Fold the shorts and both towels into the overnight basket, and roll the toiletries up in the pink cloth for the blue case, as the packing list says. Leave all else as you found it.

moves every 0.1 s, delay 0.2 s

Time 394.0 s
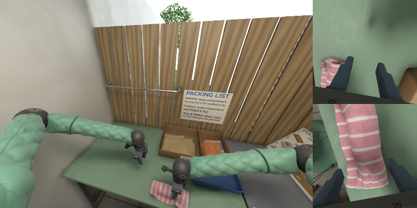C527 R530685333493600503524498597076e653591312 L479671370508600499531499595040e359571349

R492501506499500497500 L498493524500501501500e508495507
R493501505499500498500 L499494522500501501500e509494508
R494501504499500498505 L500495520
R494502504499500498500 L500496518500501500500
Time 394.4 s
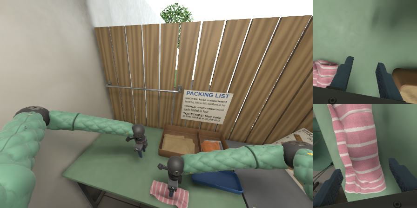C527 R526686336498600502524499597080e647592318 L478669381507600498533499594040e360569350

R495501504 L500496515500501500500
R497500501500500499500 L501497509
hold
L501498499
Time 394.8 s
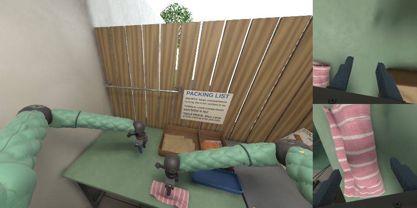C527 R524687338500600500524500597085e642593321 L478668388507600498534500594040e362568351

R501499499
hold
hold
L501498498
L502498498
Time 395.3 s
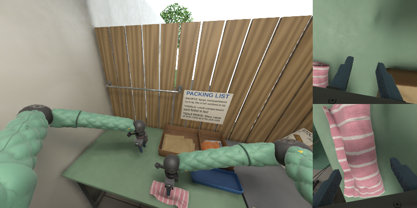C527 R524687338500600500524500597085e642593321 L478668389507600498534500594040e362568351

hold
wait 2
R500502498
R500506497500501500500
R500510497
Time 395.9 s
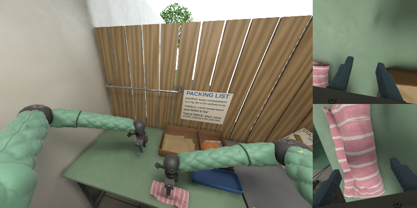C527 R524687338500600500524500597085e642593321 L478667389507600498534500594040e363568351

R500511497
R501512497e496506501
R501513498
R501513498
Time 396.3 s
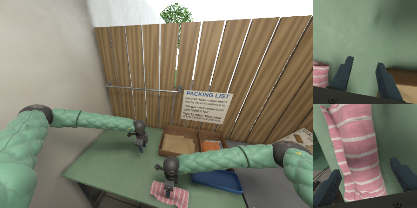C527 R523691338500600500525500597085e641595321 L478667389507600498534500594040e363568351

R500513499500500501497
R500513499
R501512499500500500500
R501510498
